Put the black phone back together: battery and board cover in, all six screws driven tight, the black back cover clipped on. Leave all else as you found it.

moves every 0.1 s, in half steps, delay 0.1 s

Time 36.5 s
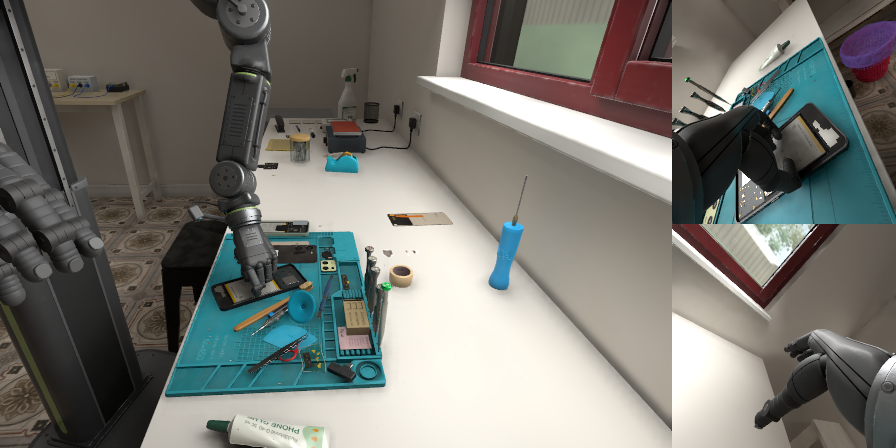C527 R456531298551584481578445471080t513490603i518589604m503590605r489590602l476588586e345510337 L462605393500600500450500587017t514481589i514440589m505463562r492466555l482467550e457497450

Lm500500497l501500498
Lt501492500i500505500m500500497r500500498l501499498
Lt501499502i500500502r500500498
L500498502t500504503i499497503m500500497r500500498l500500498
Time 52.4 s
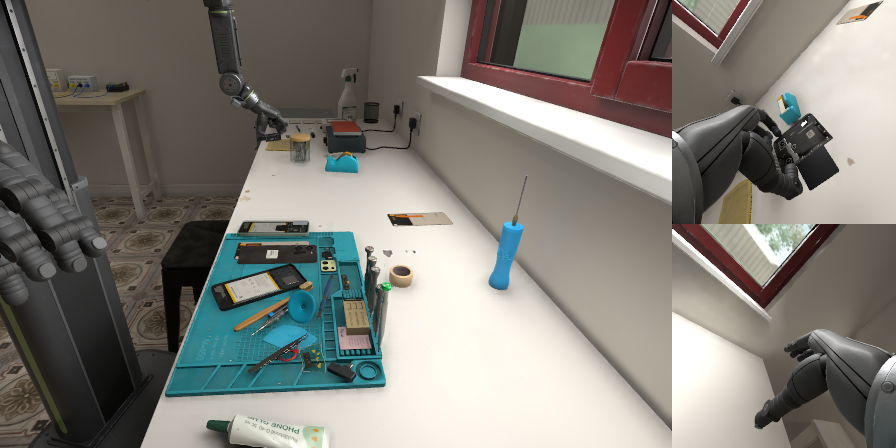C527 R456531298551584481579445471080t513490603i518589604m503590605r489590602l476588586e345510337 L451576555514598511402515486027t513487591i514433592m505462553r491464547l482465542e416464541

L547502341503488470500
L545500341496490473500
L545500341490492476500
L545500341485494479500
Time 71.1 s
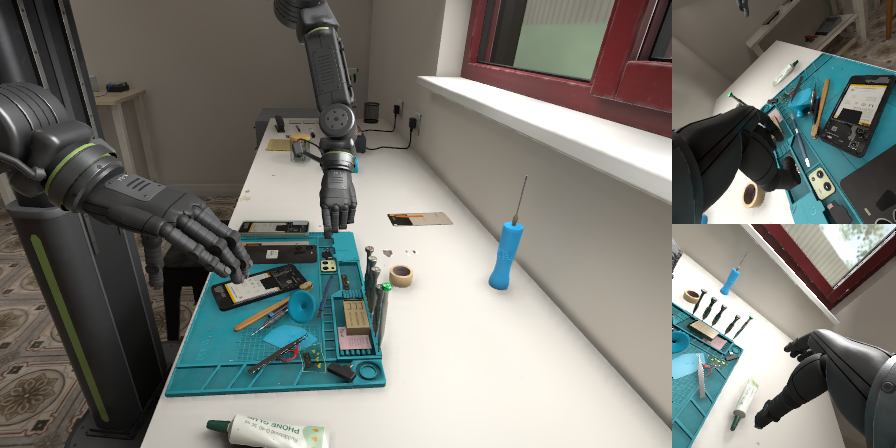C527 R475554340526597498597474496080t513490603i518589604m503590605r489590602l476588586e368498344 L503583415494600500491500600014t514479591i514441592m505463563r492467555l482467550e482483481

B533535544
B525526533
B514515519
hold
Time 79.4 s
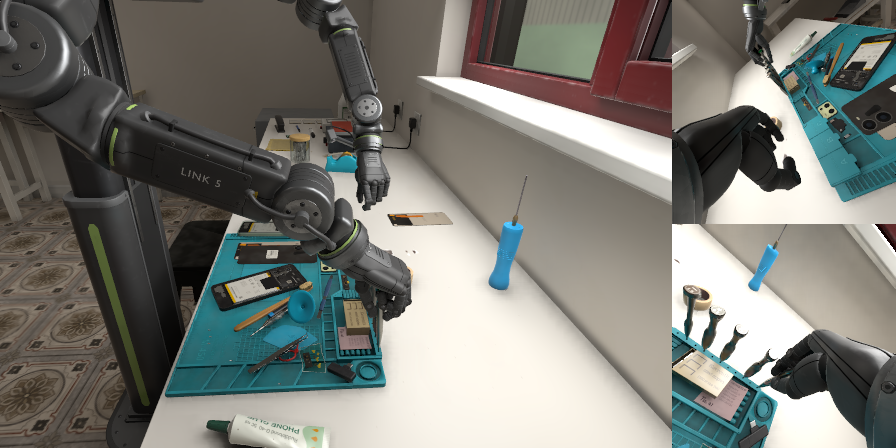C527 R516584354502600504600497506002t513530605i520541605m506547606r492534554l482533548e425509350 L515582437494600500481499598014t514479591i514441592m505463563r492467555l482467550e488483501

hold
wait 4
R498494502
R498492502
R498486502
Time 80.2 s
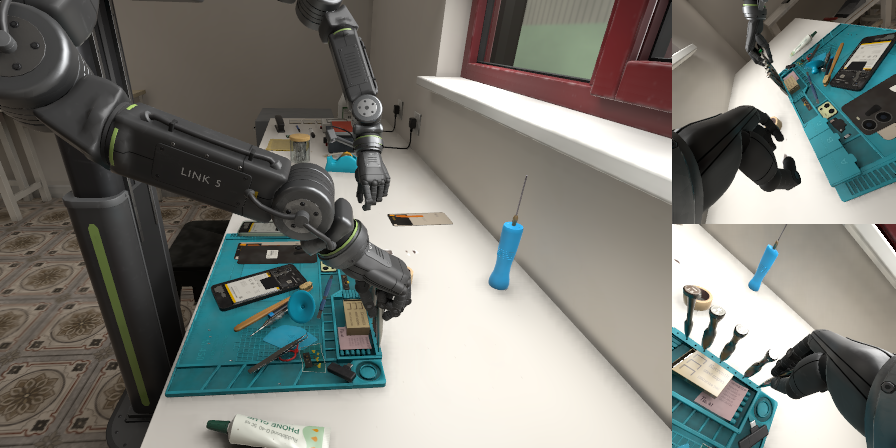C527 R516583354502600504600498506002t513530605i520541605m506547606r492534553l482533548e424509350 L515582437494600500481499598014t514479591i514441592m505463563r492467555l482467550e488483501

R500482502i500499500r500501499l500500499
R498476502
R498472502
R498470502i500498500
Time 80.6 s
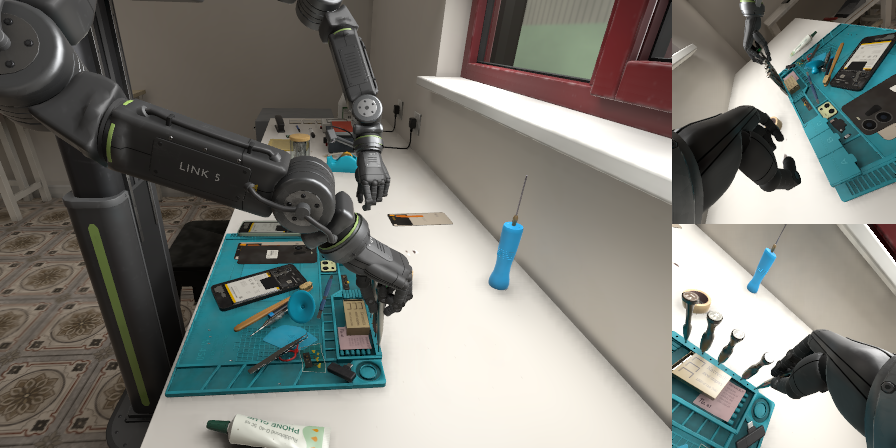C527 R516580354502600504600497506001t513530604i520541605m506547606r492535552l482533547e423508350 L515582437494600500481499598014t514479591i514441592m505463563r492467555l482467550e488483501

R498470502
R498478502
R498486502
hold
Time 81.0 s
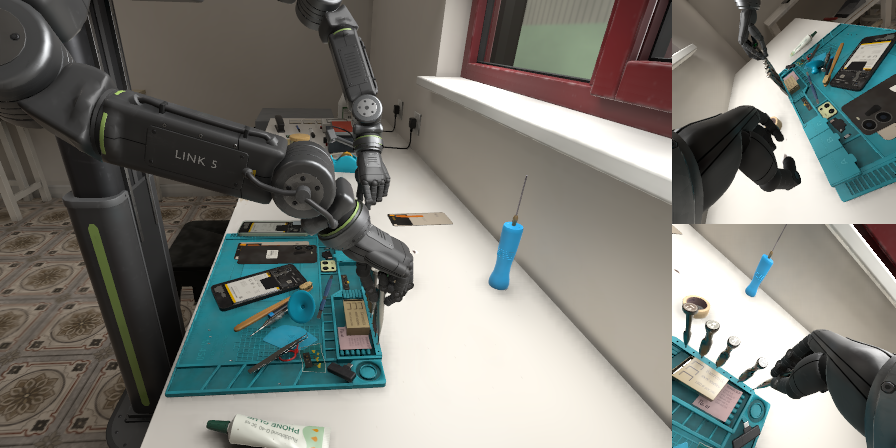C527 R516577354502600504600497506001t513530604i520540605m506547606r492535552l482533547e422507348 L515582437494600500481499598014t514479591i514441592m505463563r492467555l482467550e488483501

hold
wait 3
R490496500500490500500
R480492497500478500500
R466486495500460500500
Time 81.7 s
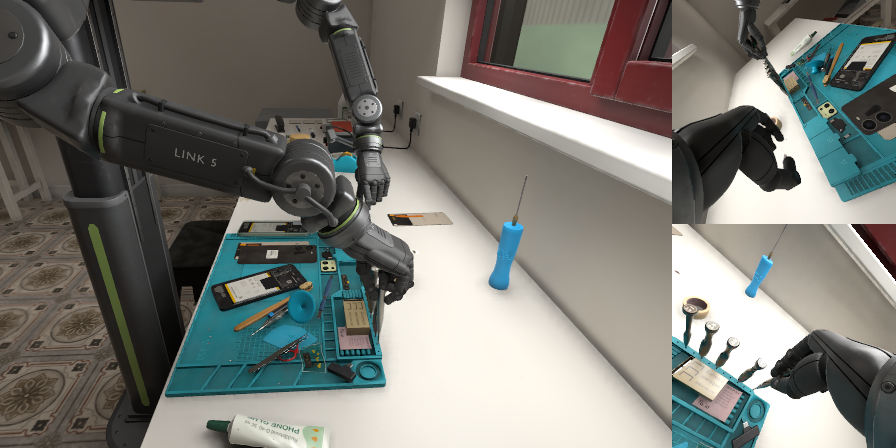C527 R516576354502600504600498508001t513530604i520540605m506547606r492535552l482533547e422505346 L515582437494600500481499598014t514479591i514441592m505463563r492467555l482467550e488483501

R453480491500444500500e506424426
R441474487498428500500e508416426
R432472483498418500500e501428441
R427470486500410498500
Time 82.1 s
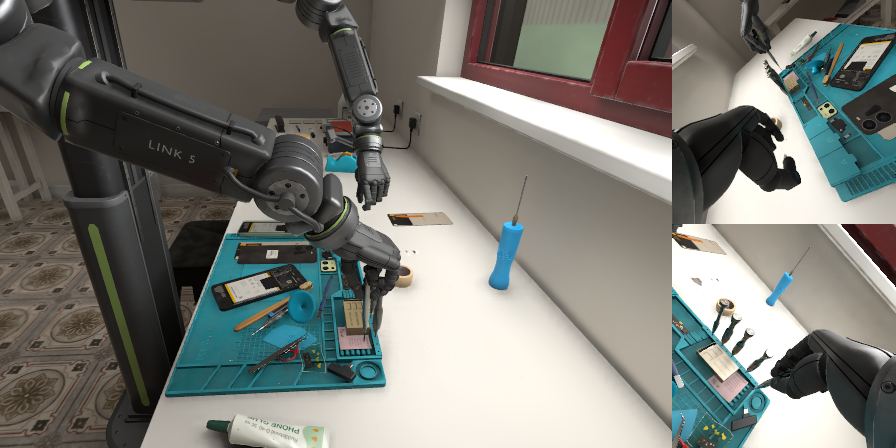C527 R508574352501600504592498539001t513530604i520540605m506547606r492535552l482533547e422493335 L515582437494600500481499598014t514479591i514441592m505463563r492467555l482467550e488483501

R426472494502406498500
R424478506502404498500
R425486514502404498500
R424492522502404498500
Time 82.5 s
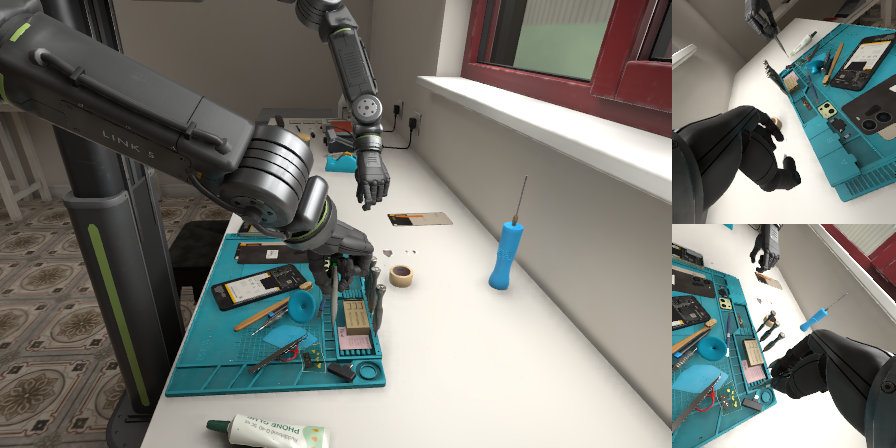C527 R497570351499600503562498579001t513530604i520540605m506547606r492535552l482533547e421489332 L515582437494600500481499598014t514479591i514441592m505463563r492467555l482467550e488483501

R425494527502406500500
R424496531502406500500
R424496531500406500500t500504499i500501500m499496498
R424498531500404502500e526486492
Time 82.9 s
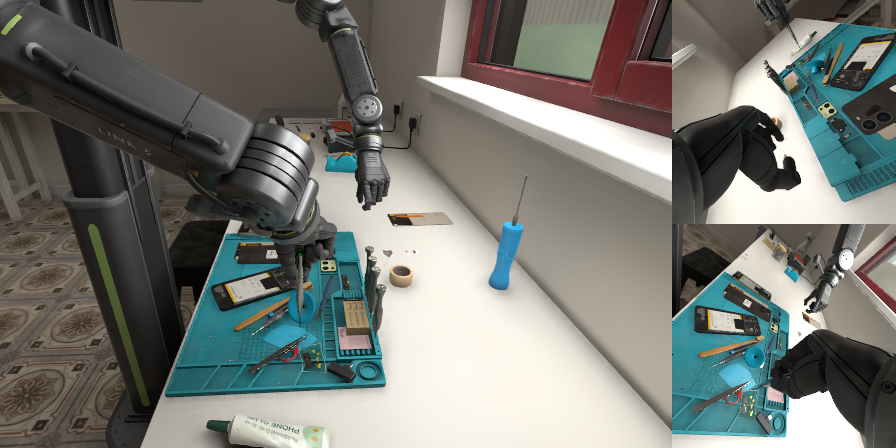C527 R485570355498600503515497599001t513530604i520540605m506547606r492535552l482533547e423487331 L515582437494600500481499598014t514479591i514441592m505463563r492467555l482467550e488483501

R424498531500404502500e537474486
R424498531500404502500i499499500m500497499e543468483
R424498531500406502500e545466483
R424498531502406502500e545470487
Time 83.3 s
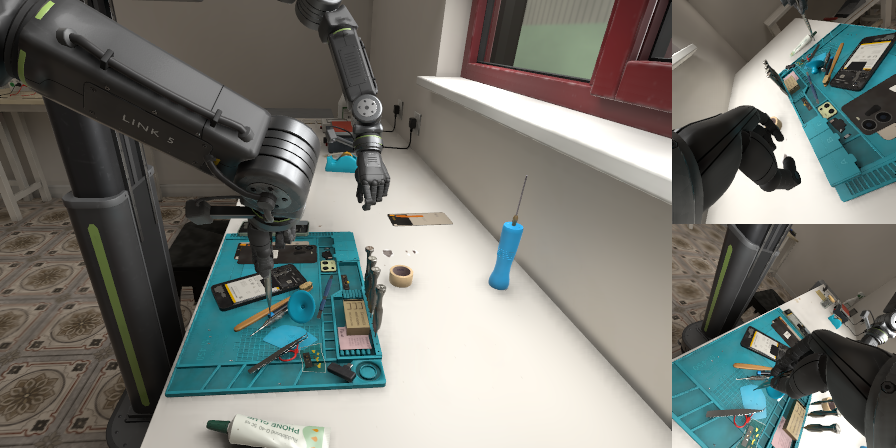C527 R473570360497600501463498593001t513530604i520541605m505547606r492535552l482533547e428483328 L515582437494600500481499598014t514479591i514441592m505463563r492467555l482467550e488483501

R424498533502406502500e544476491
R424500531500404502500e543484497
R429508529500404500500e542496503
R437520527500406500500e545512513
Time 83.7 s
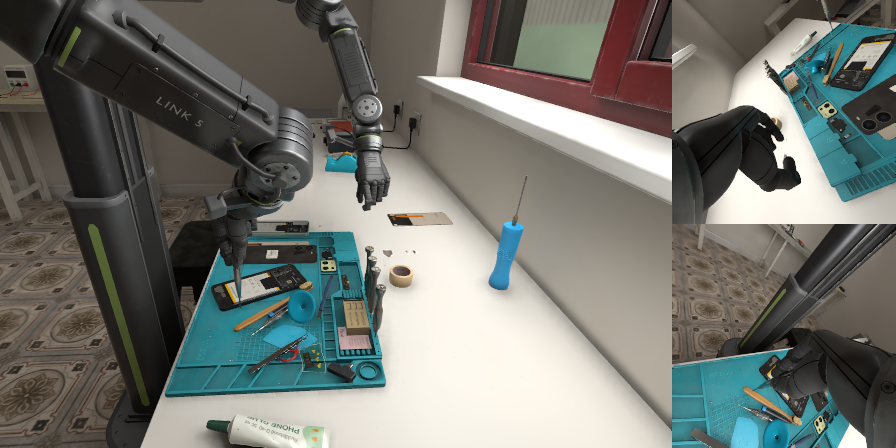C527 R462570365496600500422497562001t513530604i519540605m505547606r492535552l482533547e435479327 L515582437494600500481499598014t514479591i514441592m505463563r492467555l482467550e488483501

R446534524500408500500e547526522
R458542522500416500500e546534528
R467546517500426500500e546536530
R476538512500444500500e540528527
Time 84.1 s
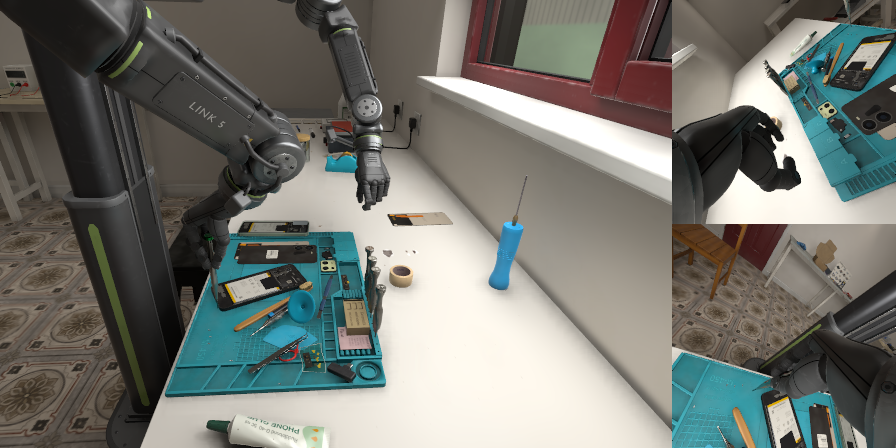C527 R453576369497600498401497517001t513530604i519540605m505547606r492535552l482533547e442483330 L515582437494600500481499598014t514479591i514441592m505463563r492467555l482467550e488483501

R482528509500460500500e533518519
R489514506500476500500
hold
hold
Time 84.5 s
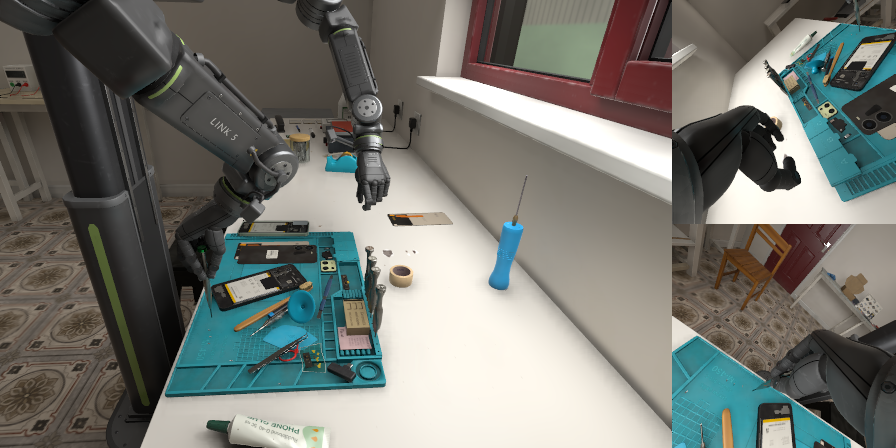C527 R451580370497600498400497494001t513530604i519540605m505547606r492535552l482533547e446486333 L515582437494600500481499598014t514479591i514441592m505463563r492467555l482467550e488483501

hold
hold
Rt498504499i501500500m500496498
hold
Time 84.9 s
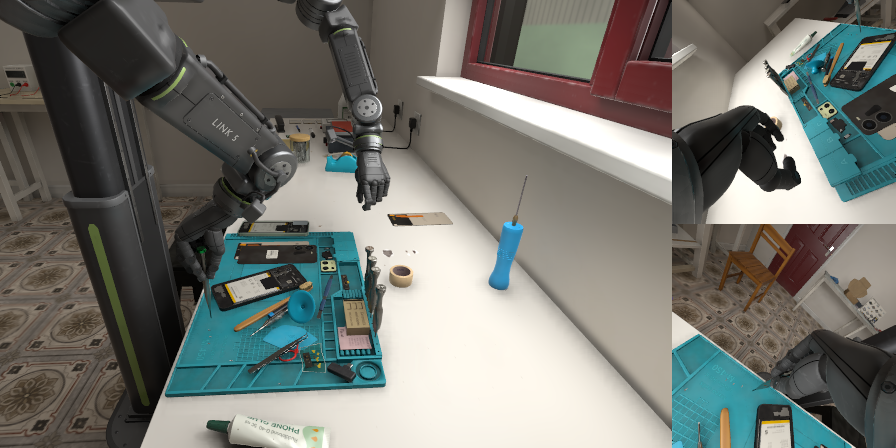C527 R451580370497600498400497493001t513530604i519540605m505547606r492535552l482533547e446486333 L515582437494600500481499598014t514479591i514441592m505463563r492467555l482467550e488483501

hold
Rt500504499i499499500
hold
hold
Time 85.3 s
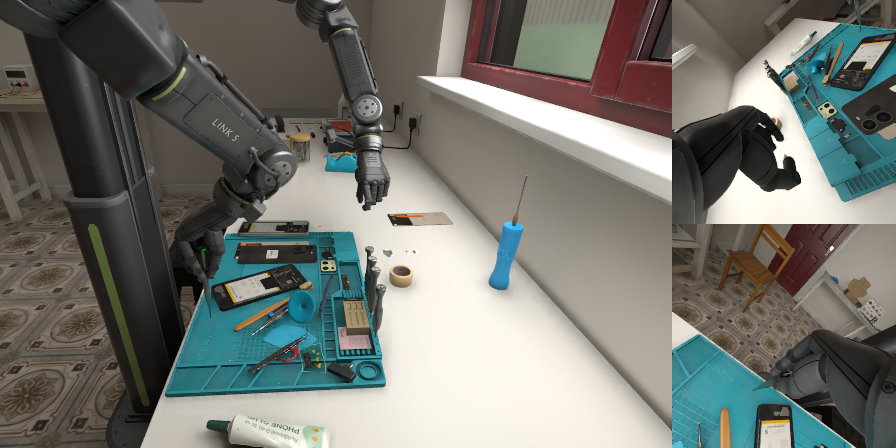C527 R451580370497600498400497493001t513530605i519540605m506547606r492535552l482533547e446486333 L515582437494600500481499598014t514479591i514441592m505463563r492467555l482467550e488483501

R498508502
R498516502e511508510
R498522502e514510512
R500524502e516510513
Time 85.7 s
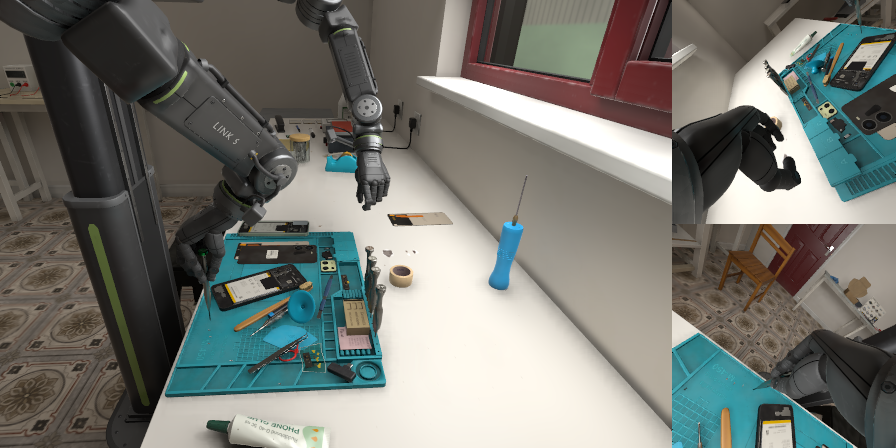C527 R451582370497600498400497493001t513530605i519540605m506547606r492535552l482533547e447487334 L515582437494600500481499598014t514479591i514441592m505463563r492467555l482467550e488483501

R498522502e514510512
R500522502e514510512
R498520500e515508510
R498520500i501501500e515508510
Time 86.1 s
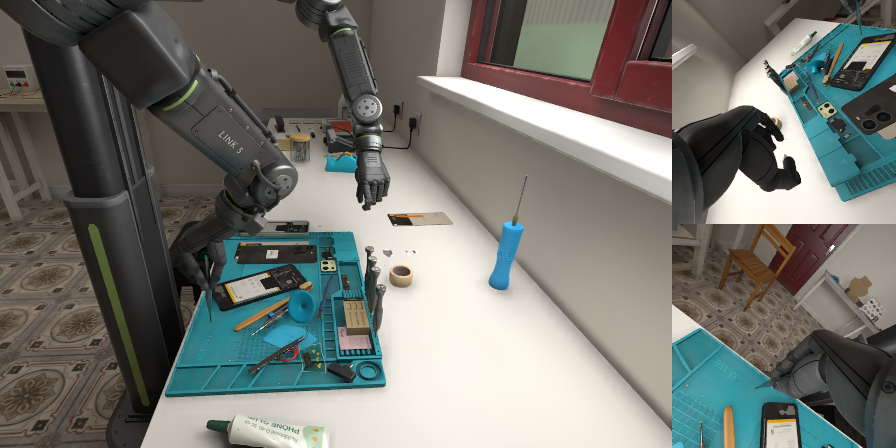C527 R451586370497600498400497493000t513530605i519539604m506546605r492535552l482533547e449488335 L515582437494600500481499598014t514479591i514441592m505463563r492467555l482467550e488483501

R498516502
R498514502
R498510502
R498508502
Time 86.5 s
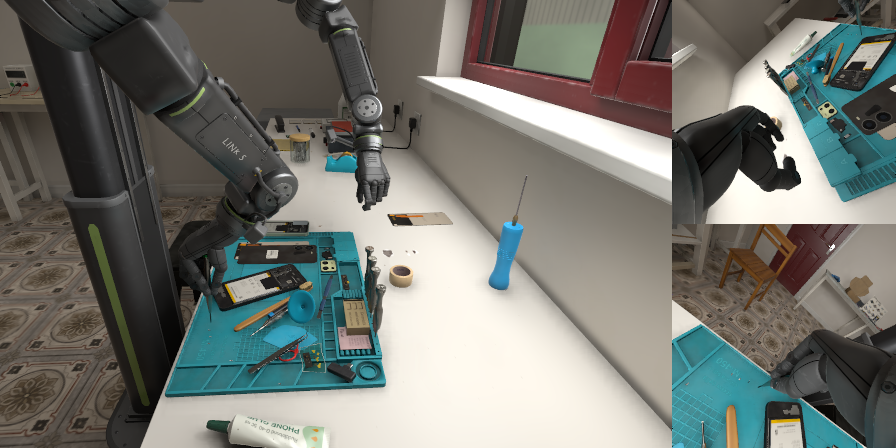C527 R451588370497600498400497493000t513530605i519537604m506546605r492535552l482533547e451489336 L515582437494600500481499598014t514479591i514441592m505463563r492467555l482467550e488483501

hold
Ri500502501m500498500
hold
hold
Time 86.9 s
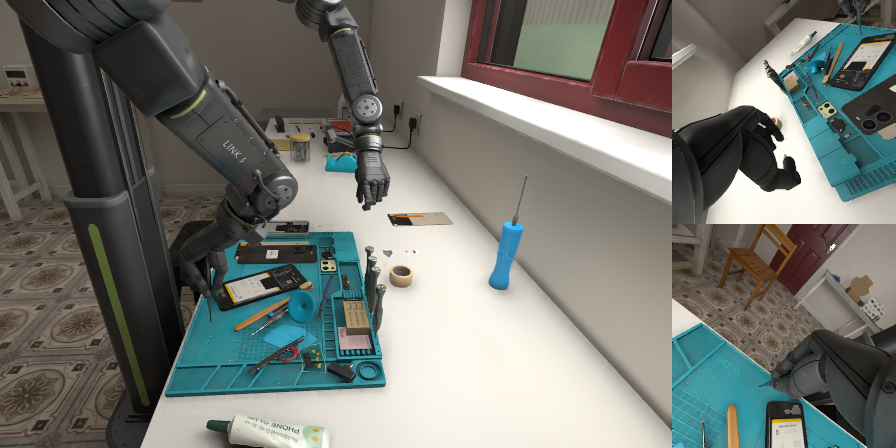C527 R451589370497600498400497493000t513530605i519538604m506547606r492535552l482533547e451489337 L515582437494600500481499598014t514479591i514441592m505463563r492467555l482467550e488483501

hold
R498496502
R498492502
R498488500
R498486500
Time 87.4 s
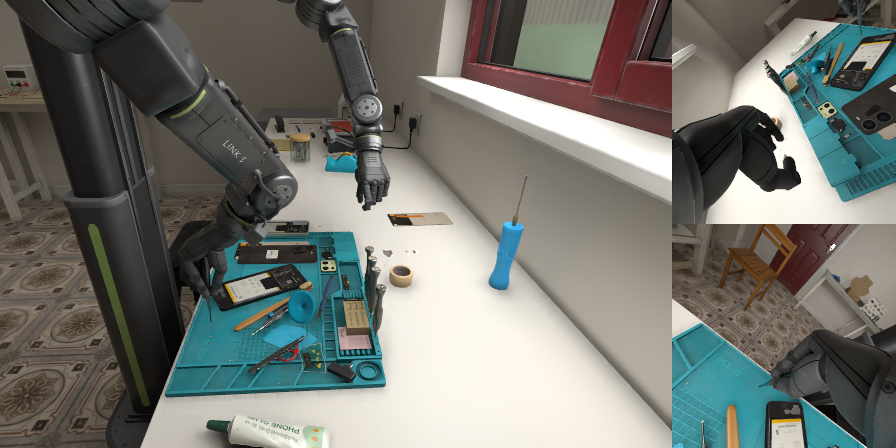C527 R451588370497600498400497493001t513530605i519539605m506547606r492535552l482533547e451489336 L515582437494600500481499598014t514479591i514441592m505463563r492467555l482467550e488483501

R498484502
R500486502
hold
hold
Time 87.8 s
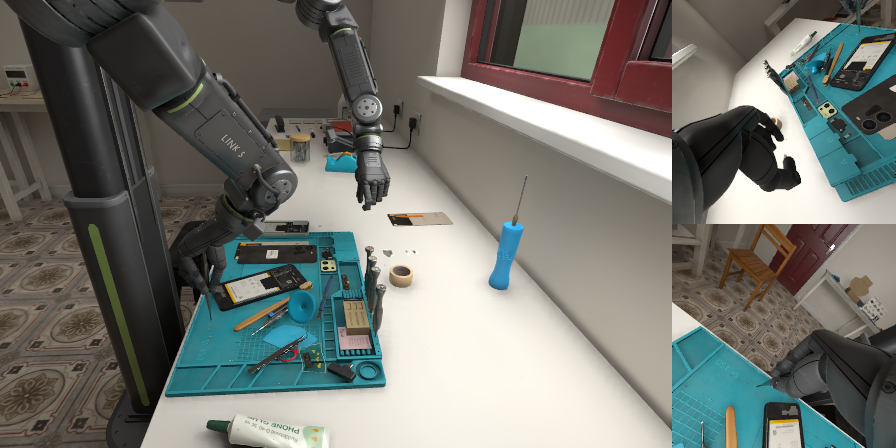C527 R451586370497600498400497493001t513530605i519539605m506547606r492535552l482533547e450487335 L515582437494600500481499598014t514479591i514441592m505463563r492467555l482467550e488483501

hold
R498498502
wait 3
R497494495506500499500
R496490489511500498500
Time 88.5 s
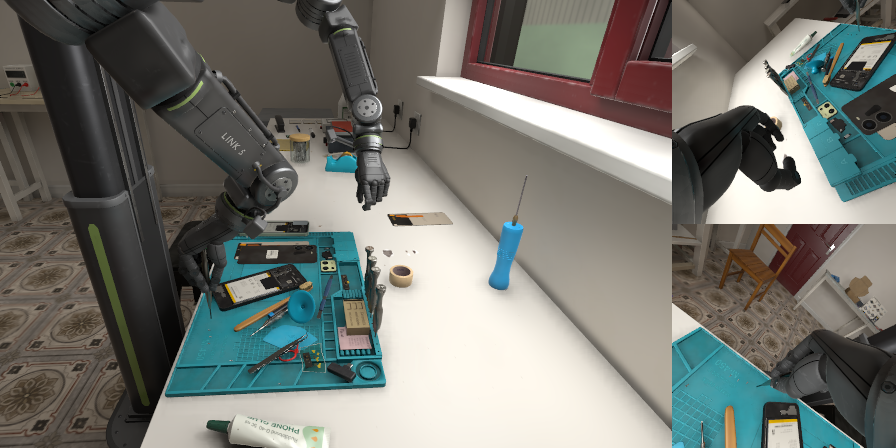C527 R451586370497600498400497493001t513530605i519539605m506547606r492535552l482533547e450487335 L515582437494600500481499598014t514479591i514441592m505463563r492467555l482467550e488483501

R495488479514502498500
R494490473514502498500
R496498475
R495508483506500499500
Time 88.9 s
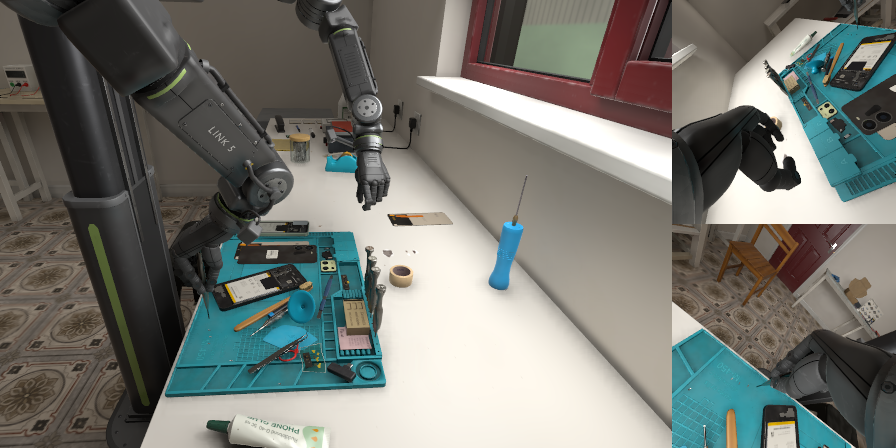C527 R450584366498600506400499494001t513530605i519539605m506547606r492535552l482533547e448483332 L515582437494600500481499598014t514479591i514441592m505463563r492467555l482467550e488483501

hold
hold
Rm499496498
R498500502
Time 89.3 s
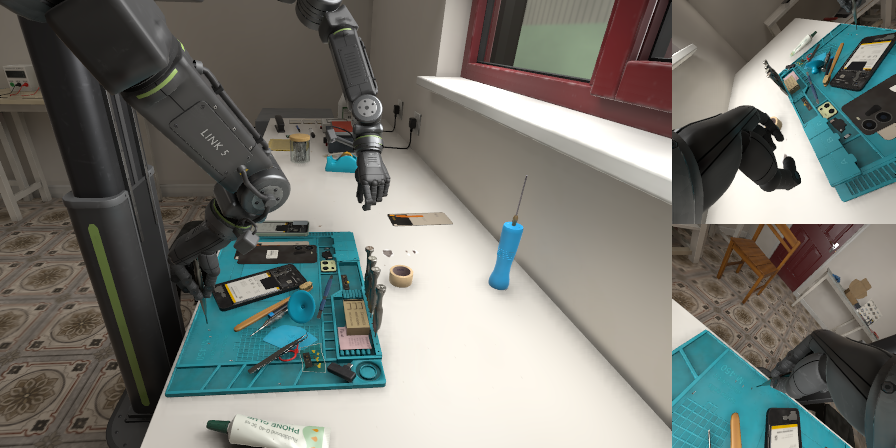C527 R450586365499600507400499494001t513530605i519539605m506547606r492535552l482533547e448483332 L515582437494600500481499598014t514479591i514441592m505463563r492467555l482467550e488483501

hold
hold
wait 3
R498502500496500501500
R496506497494500501500
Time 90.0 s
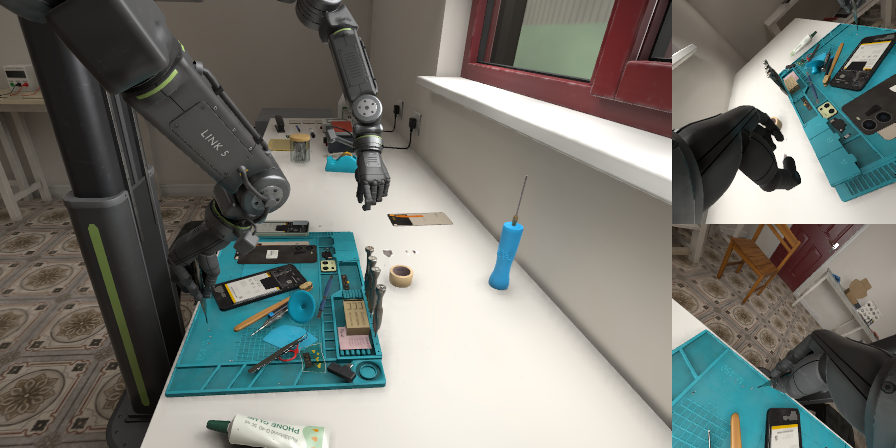C527 R450586365499600507400499494001t513530605i519540605m505547606r492535552l482533547e448483332 L515582437494600500481499598014t514479591i514441592m505463563r492467555l482467550e488483501

R496508497
R498508498
R498508500
R500506502
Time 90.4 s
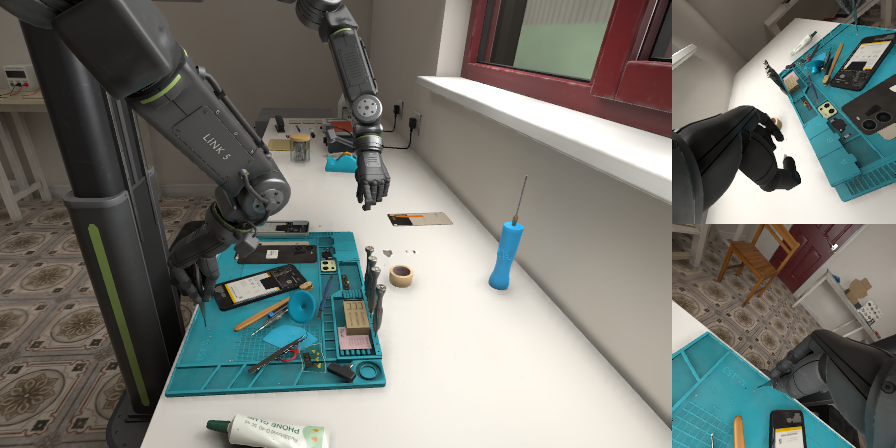C527 R450587364498600504400498494001t513530605i519540605m505547606r492535552l482533547e448485333 L515582437494600500481499598014t514479591i514441592m505463563r492467555l482467550e488483501

hold
R502502502
R502500502
hold
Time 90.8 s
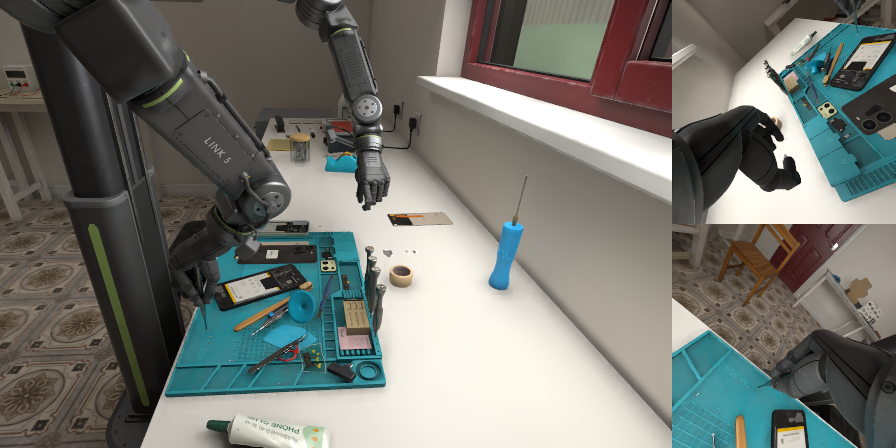C527 R450588365498600504400498494001t513530605i519540605m505547606r492535552l482533547e448485333 L515582437494600500481499598014t514479591i514441592m505463563r492467555l482467550e488483501

R502498502
hold
R500496502
R498492502
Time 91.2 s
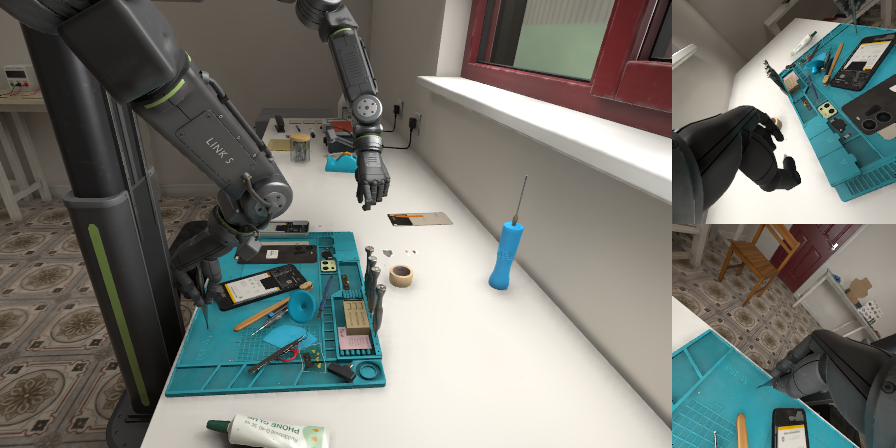C527 R451588365498600504400498494001t513530605i519540605m505547606r492535552l482533547e448485333 L515582437494600500481499598014t514479591i514441592m505463563r492467555l482467550e488483501

R498486502
R498482502
hold
hold
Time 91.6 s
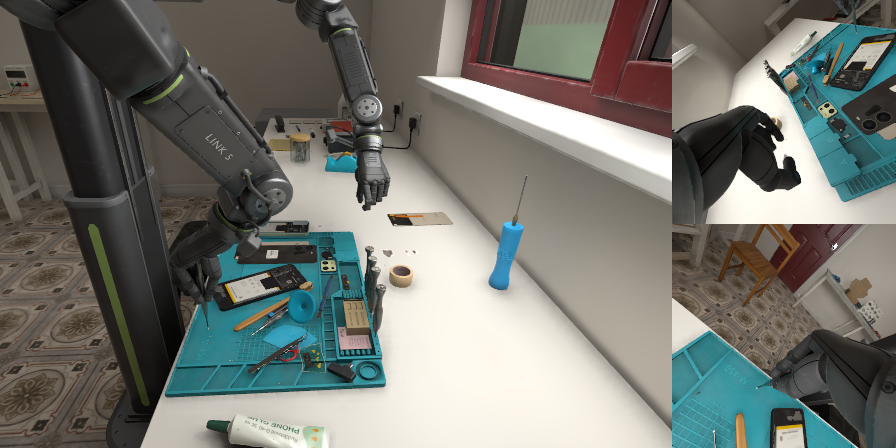C527 R451586365498600504400498494001t513530605i519540605m505547606r492535552l482533547e448484332 L515582437494600500481499598014t514479591i514441592m505463563r492467555l482467550e488483501

hold
hold
hold
hold
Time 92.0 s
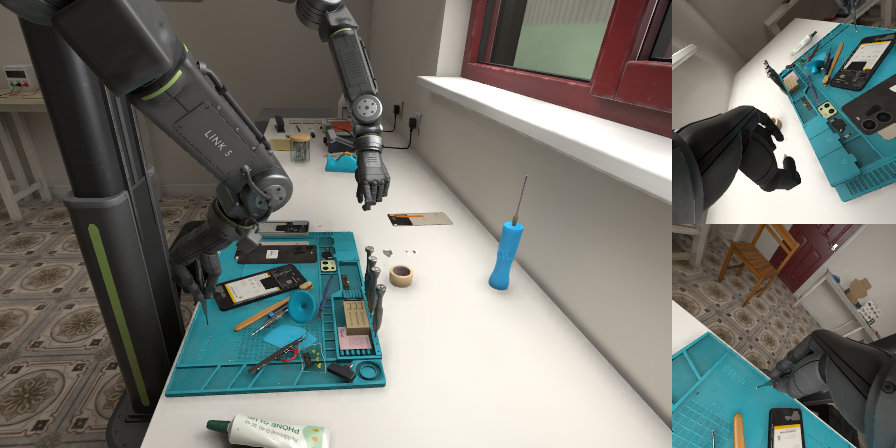C527 R451586365498600504400498494001t513530605i519540605m505547606r492535552l482533547e448484332 L515582437494600500481499598014t514479591i514441592m505463563r492467555l482467550e488483501

Rt498503499
hold
hold
R503486505
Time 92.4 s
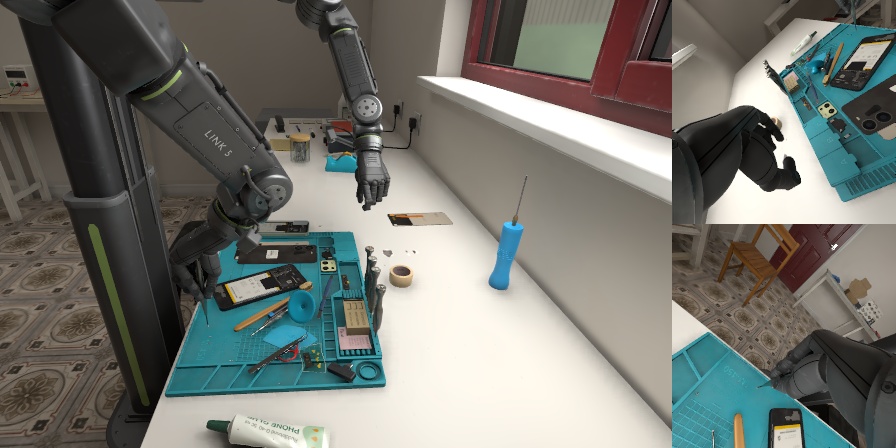C527 R451586365498600504400498494001t512530605i519540605m505547606r492535552l482533547e448484332 L515582437494600500481499598014t514479591i514441592m505463563r492467555l482467550e488483501

R508474511
R519460519
R526450528
R538450540
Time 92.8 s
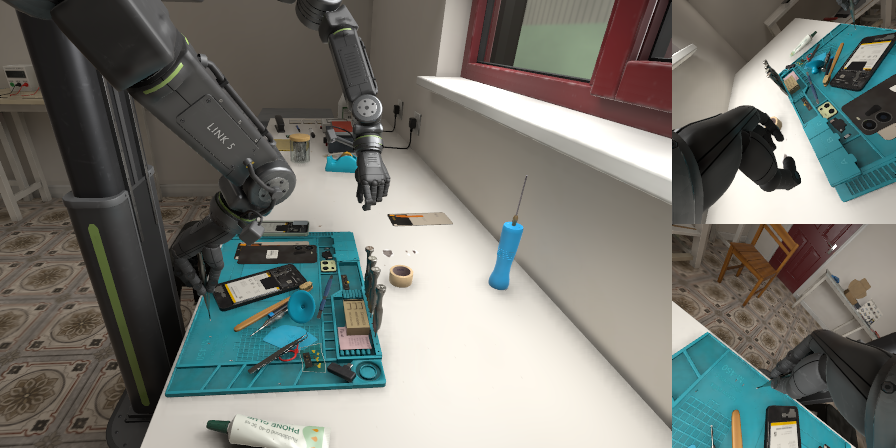C527 R452582366498600504400498494001t512530605i519540605m505547606r492535552l482533547e449482331 L515582437494600500481499598014t514479591i514441592m505463563r492467555l482467550e488483501

R549456550e539494512
R557470560e559502525
R565482565e573506538
R570492568e580508547
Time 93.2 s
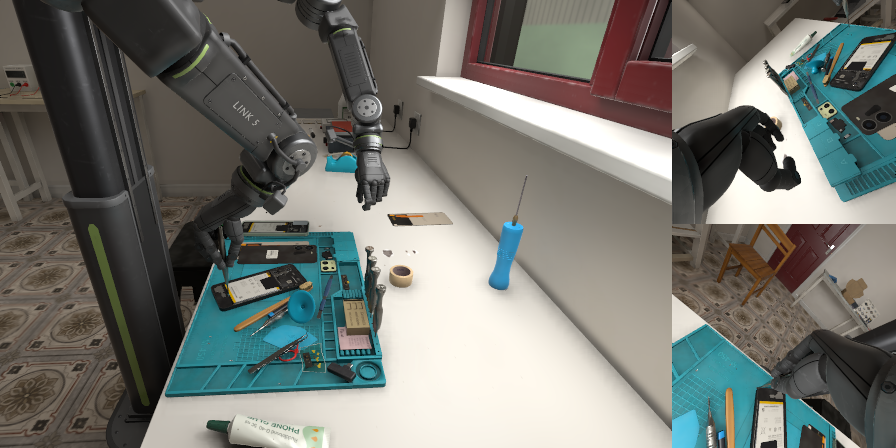C527 R460575374498600504400498494001t512530605i519540605m505547606r492535552l482533547e456481334 L515582437494600500481499598014t514479591i514441592m505463563r492467555l482467550e488483501

R570496570e583506554
R572498570e584504560
R570502570e583502566
R567512565e580502571
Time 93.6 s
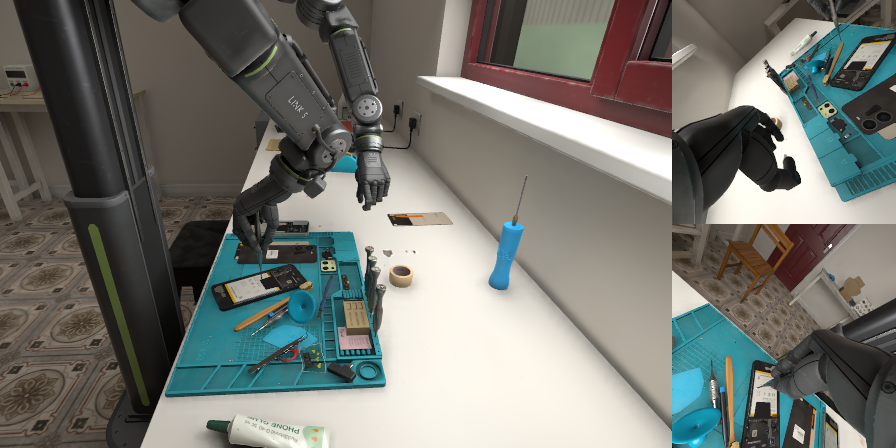C527 R472575385498600504400498494001t512530605i519540605m505547606r492535552l482533547e469482343 L515582437494600500481499598014t514479591i514441592m505463563r492467555l482467550e488483501

R559524560e573506576
R551536551e555516574
R540546541e536528568
R528544529
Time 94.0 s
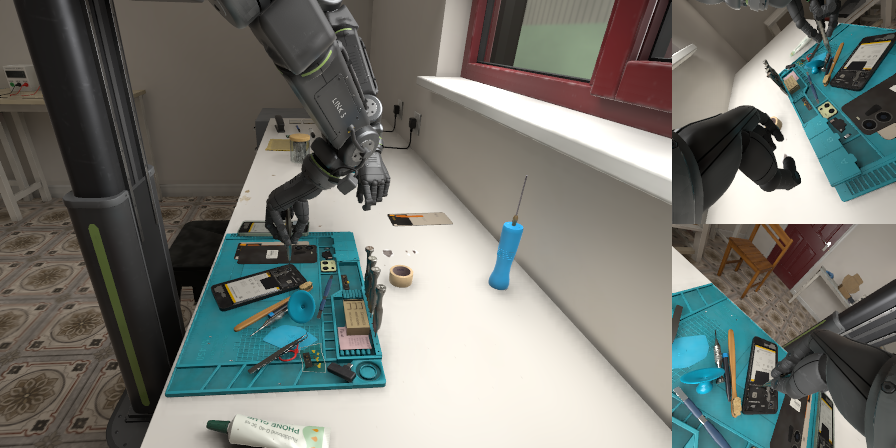C527 R482579394498600504400498494001t512530605i519540605m505547606r492535552l482533547e479484354 L515582437494600500481499598014t514479591i514441592m505463563r492467555l482467550e488483501

R517536519
R508520511
hold
hold
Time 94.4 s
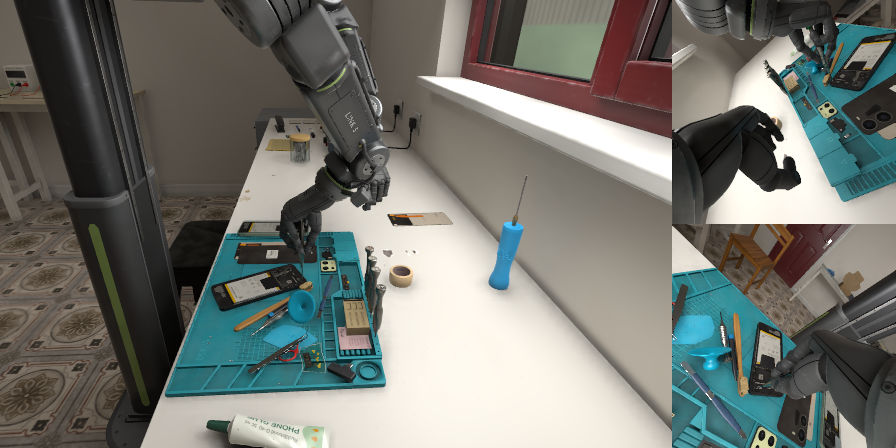C527 R485585397498600504400498494001t512530605i519540605m505547606r492535552l482533547e480488359 L515582437494600500481499598014t514479591i514441592m505463563r492467555l482467550e488483501

hold
hold
hold
hold
